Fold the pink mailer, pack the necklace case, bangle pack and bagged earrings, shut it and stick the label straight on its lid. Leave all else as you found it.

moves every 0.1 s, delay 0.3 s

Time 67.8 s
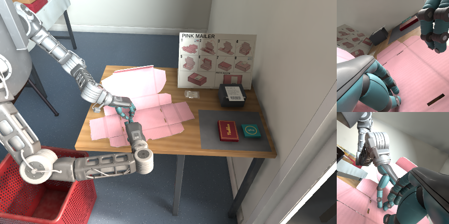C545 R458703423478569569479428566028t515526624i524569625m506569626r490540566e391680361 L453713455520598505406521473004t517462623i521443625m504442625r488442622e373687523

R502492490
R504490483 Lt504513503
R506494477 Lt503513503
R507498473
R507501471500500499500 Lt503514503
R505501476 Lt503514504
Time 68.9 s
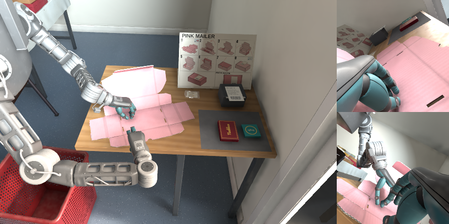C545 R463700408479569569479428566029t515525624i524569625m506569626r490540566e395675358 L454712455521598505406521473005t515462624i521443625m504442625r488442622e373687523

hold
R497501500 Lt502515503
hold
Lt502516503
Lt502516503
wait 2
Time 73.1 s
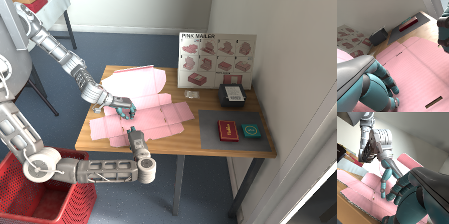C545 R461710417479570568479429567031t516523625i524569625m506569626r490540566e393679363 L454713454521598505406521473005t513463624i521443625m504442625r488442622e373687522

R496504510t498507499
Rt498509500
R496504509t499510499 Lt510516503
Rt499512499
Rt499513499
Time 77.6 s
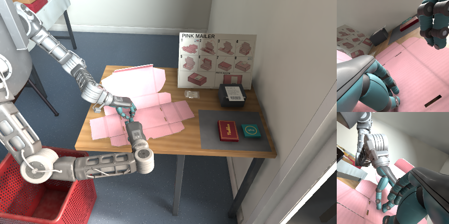C545 R460701421478569569479428566030t515524624i524569625m506569626r490540566e392679361 L454713455521598505406521473004t515461623i521443625m504442625r488442622e373687523

R505502477 Lt504521504
R501502487
hold
hold
hold
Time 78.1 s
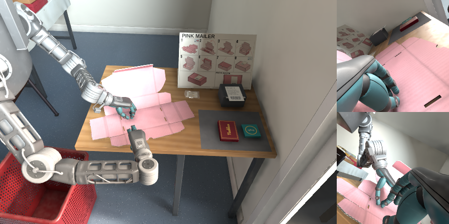C545 R463701410478570568478428566030t515524624i524569625m506569626r490540566e395676360 L454713455521598505406521473004t514461623i521443625m504442625r488442622e373687523

hold
hold
R498501500
Lt505520504
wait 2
R499509505
R499517509501499500500
R498521512
R498519511
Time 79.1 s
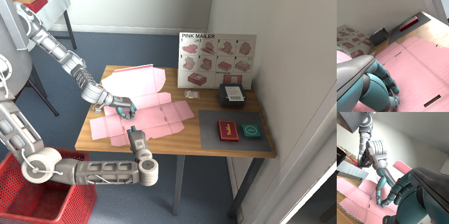C545 R463701410478570568478429567030t515524624i524569625m506569626r490540566e395676360 L454713455521598505406521473003t514461623i521443625m504442625r488442622e373687523

R499512506500499500500
hold
hold
hold
hold
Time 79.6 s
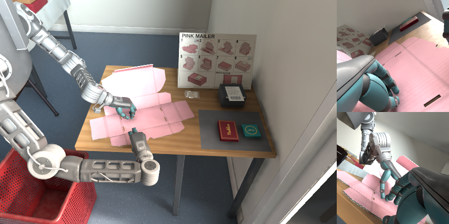C545 R463709415477569569477428565030t515524624i524569625m506569626r490540566e397678365 L454713455521598505406521473003t514461623i521443625m504442625r488442622e373687523

R497504499499501501500 Lt505519504
R497507499
R497506500
R497503503
R495502507 Lt506519504
R494502510t499497501 Lt506518504
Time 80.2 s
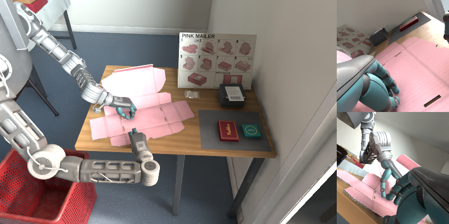C545 R463711415477569568478428566028t515526624i524569625m506569626r490540566e397678365 L454713455521598505406521473003t514461623i521443625m504442625r488442622e373687523

R494502511t499496501 Lt506518504
R495502510 Lt506518505
R496502508t499496501
Rt499497501 Lt508517505
hold
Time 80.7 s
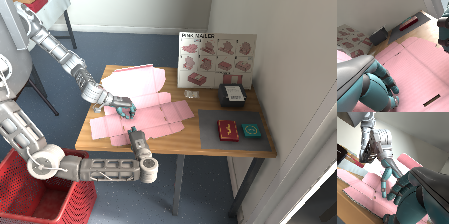C545 R462710418477570568478428566029t515525624i524569625m506569626r490540566e395679365 L454713455521598505406521473003t514461623i521443625m504442625r488442622e373687523

R496504506 Lt508518504
Lt508519504
hold
Lt509520504
Rt498500501
R496504506 Lt509521504
R494502509
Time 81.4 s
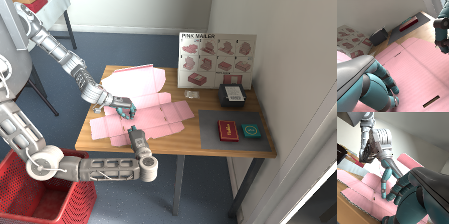C545 R462710418477570567478429567031t516523625i524569625m506569626r490540566e395679365 L454713454521598505406521473003t513461624i521443625m504442625r488442622e373687523

R494501513t497500500 Lt509521504
R494502512t498502499 Lt509521504
Rt498505499
Rt498508499 Lt510522504
R495504509t498510499
Rt498511498
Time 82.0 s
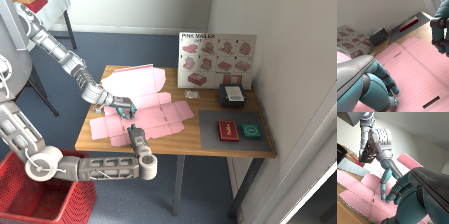C545 R461708419477571567478430568037t515517625i524569625m506569626r490540566e394680364 L454713454521598505406521473004t512461624i521443625m504442625r488442622e373687523

Rt498513498
Rt498514498 Lt511523503
Rt498515497
Rt498517497
R495505510t498518497 Lt511523504
R495506511t498519497
R495506512t499520496 Lt511522505
R494505512t499520496
R494504513t499521496 Lt512521505
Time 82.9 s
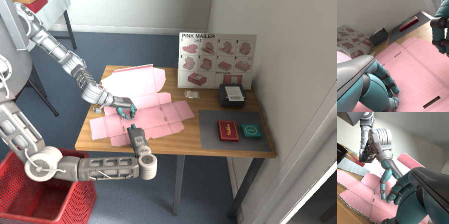C545 R461709419478571566478430568036t515518625i524569625m506569626r490540566e394680364 L455713454521598505406521473005t513462622i521443625m504442625r488442622e373687523

R494503513t499522496 Lt512520504
Rt499523495 Lt513520504
R494502513t499524495
Rt500525494
R495501513t500526494 Lt513520504
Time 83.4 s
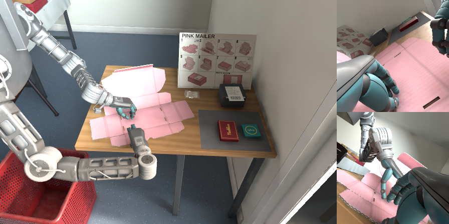C545 R461709419478572566479430568036t514518625i524569625m506569626r490540566e393680364 L454713454521598505406521473004t512462623i521443625m504442625r488442622e373687523

R495499513t501528493
R495498514t501529493 Lt514519504
R494498514t501530492
R494497515t501531492
R494497516t502532491
R494497517t503533491
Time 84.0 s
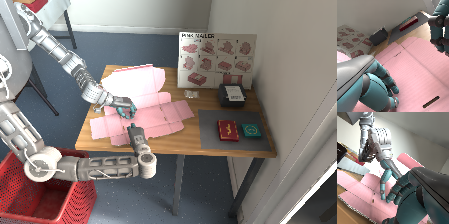C545 R461708419478572566479430569036t514518625i524569625m506569626r490540566e393680364 L454713454521598505406521473004t512462623i521443625m504442625r488442622e373687523

R493498518t503534490 Lt515519504
R492498518
R492498519 Lt516518504
R492499520t504533490
R492502520
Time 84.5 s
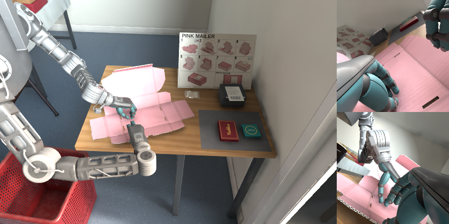C545 R461705420478572566479431569035t513519625i524569625m506569626r490540566e393680363 L455713455521598506406521473004t511462623i521443625m504442625r488442622e373687523

Lt518518504
hold
Rt502509497 Lt518517504
Rt499485507 Lt516517504
R500498494t498476509 Lt511518504
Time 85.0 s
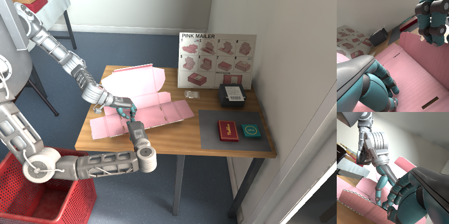C545 R461702423478571566478430568006t516548616i524569625m506569626r490540566e393680363 L455713455521598506406521473004t511462623i521443625m504442625r488442622e373687523

R501494491t498477507 Lt510519504
R502491488t499486503
R504493482 Lt511519504
R505498478501500500500 Lt510520504
R505503475502499500500 Lt510520504
